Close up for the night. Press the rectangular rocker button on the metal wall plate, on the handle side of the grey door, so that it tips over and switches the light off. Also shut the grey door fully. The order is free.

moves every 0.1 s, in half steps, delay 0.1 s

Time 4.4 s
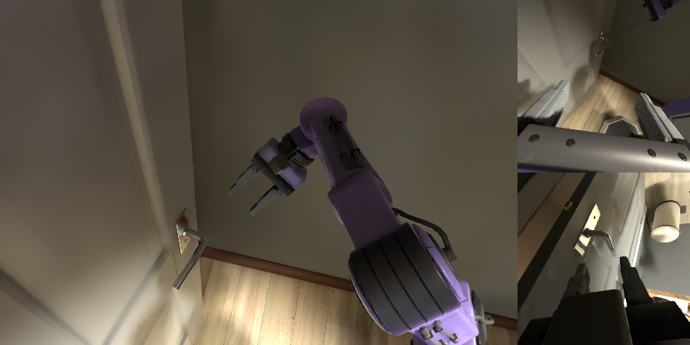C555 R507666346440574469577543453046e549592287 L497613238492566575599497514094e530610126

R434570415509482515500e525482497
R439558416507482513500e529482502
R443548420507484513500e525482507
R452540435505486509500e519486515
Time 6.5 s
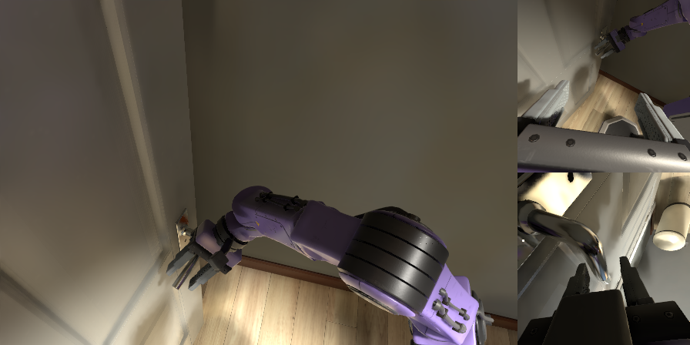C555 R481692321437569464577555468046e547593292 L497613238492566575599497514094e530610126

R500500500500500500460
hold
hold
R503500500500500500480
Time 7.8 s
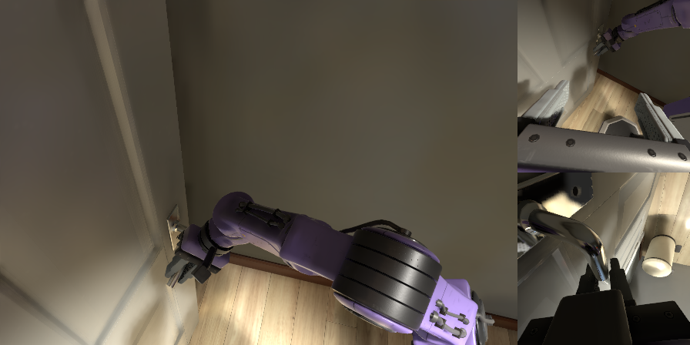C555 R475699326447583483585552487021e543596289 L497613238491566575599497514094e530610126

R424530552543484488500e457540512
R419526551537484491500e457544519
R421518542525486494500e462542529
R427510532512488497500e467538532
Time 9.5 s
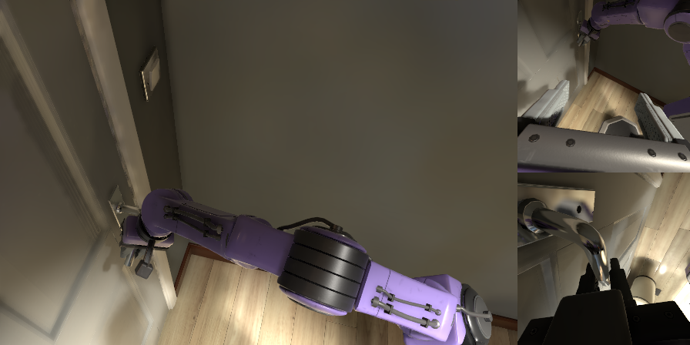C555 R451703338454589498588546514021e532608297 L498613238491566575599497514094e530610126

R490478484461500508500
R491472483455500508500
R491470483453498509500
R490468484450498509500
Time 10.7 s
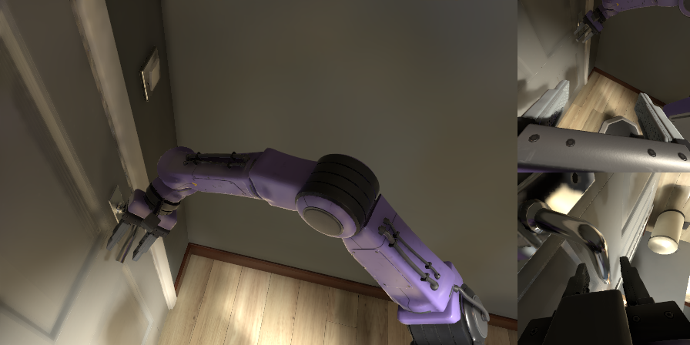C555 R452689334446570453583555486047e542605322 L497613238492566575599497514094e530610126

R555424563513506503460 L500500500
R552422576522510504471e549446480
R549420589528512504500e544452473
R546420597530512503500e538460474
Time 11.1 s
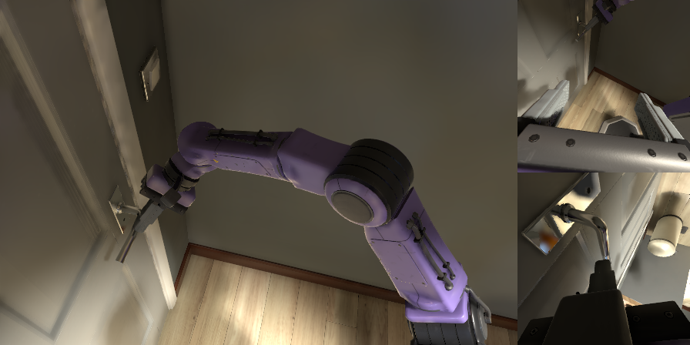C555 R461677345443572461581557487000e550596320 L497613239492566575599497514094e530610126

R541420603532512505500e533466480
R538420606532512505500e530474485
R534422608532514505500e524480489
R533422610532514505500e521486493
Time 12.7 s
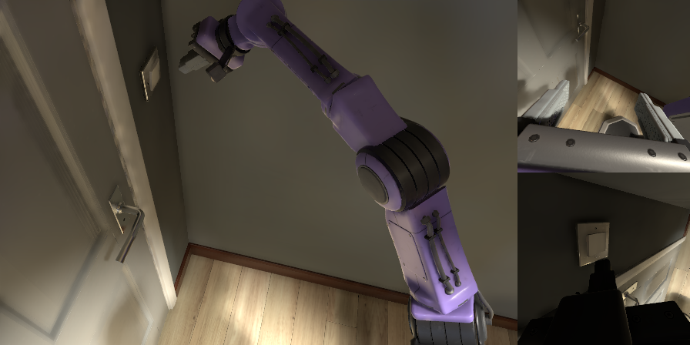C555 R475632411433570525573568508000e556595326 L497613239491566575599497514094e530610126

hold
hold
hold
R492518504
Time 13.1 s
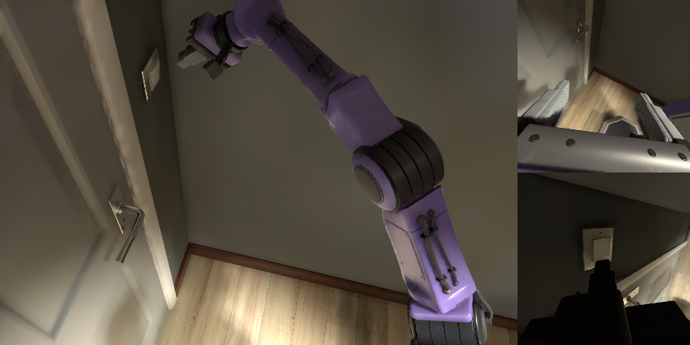C555 R475631412433570526573567508000e556595326 L497613238492566575599497514094e530610126

R482538504e480514502
R467556507
R454560507
R445550508
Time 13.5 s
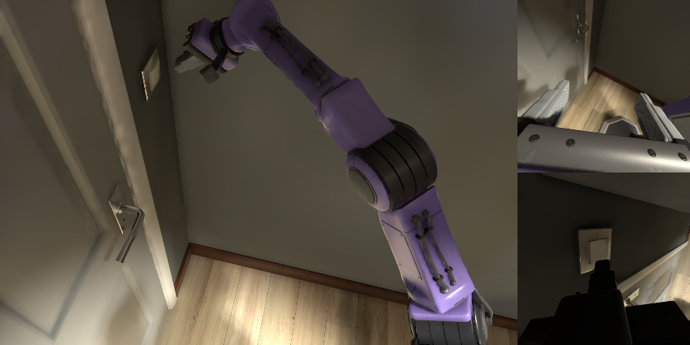C555 R471637412433570526573567508000e552598327 L497613238491566575599497514094e530610126

R445536508
R453518509
R464508507
R473502505
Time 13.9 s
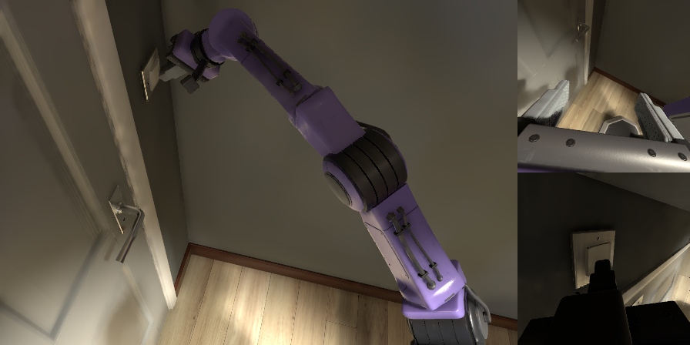C555 R463643414433570526574567508000e547605331 L497613239491566575599497514094e530610126

R486500502
R510500497
R535496492
R565490482
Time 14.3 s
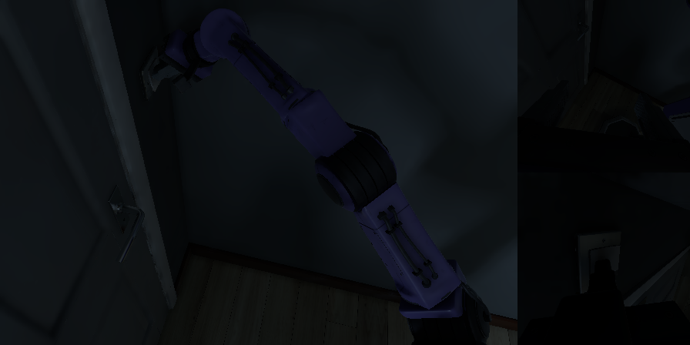C555 R461643414433570526573568508000e548605331 L497613238492566575599497514094e530610126

R591482472500500500540e551426451
R605474463500500500540e560422443
R605468457500500500540
R591468459498500499540
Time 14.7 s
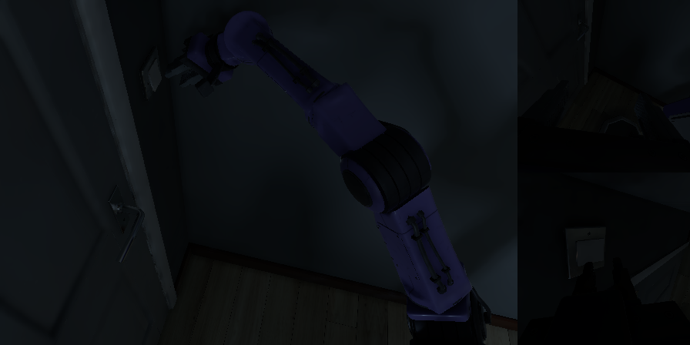C555 R476640410433569527573568508052e557592322 L497613238492566575599497514094e530610126

R573472466498500499540
R546482477498500499514
R524490489
hold
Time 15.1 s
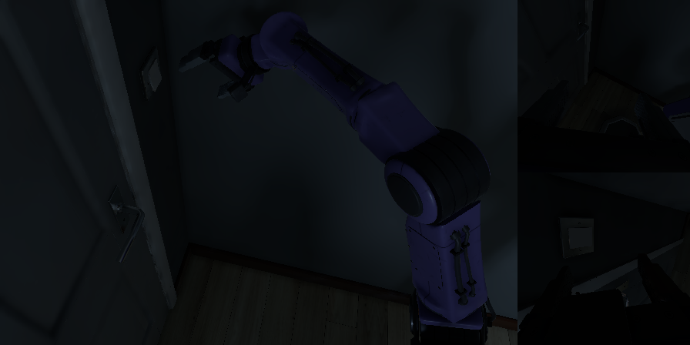C555 R487636404433569527573568508095e564586316 L497613238492566575599497514094e530610126

hold
hold
hold
hold
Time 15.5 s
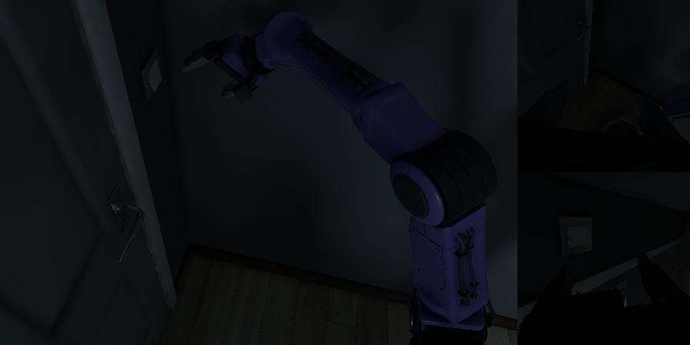C555 R487636404433569527573568508095e564586316 L497613239492566575599497514094e530610126

hold
hold
hold
hold
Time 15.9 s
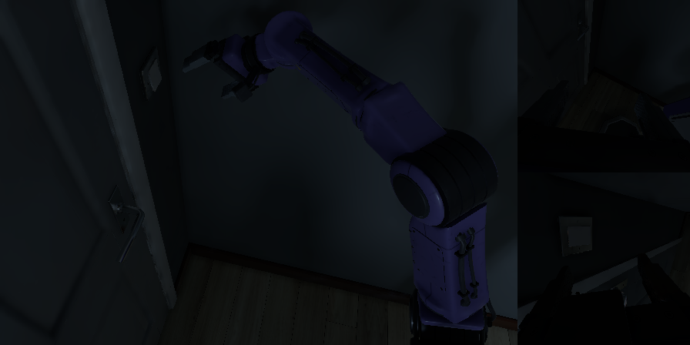C555 R487636404433569526573568508095e564586316 L497613238492566575599497514094e530610126

hold
hold
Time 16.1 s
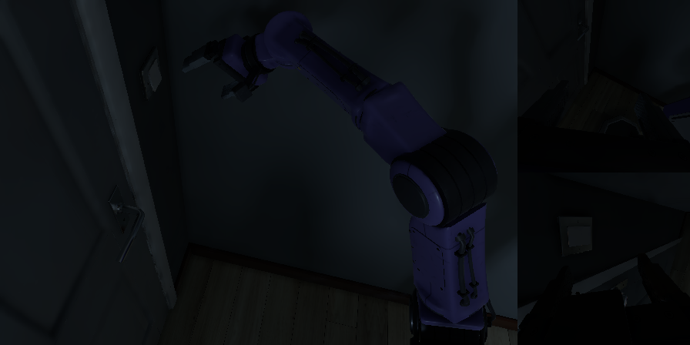C555 R487636404433569526573568508095e564586316 L497613238492566575599497514094e530610126

R500500500
done
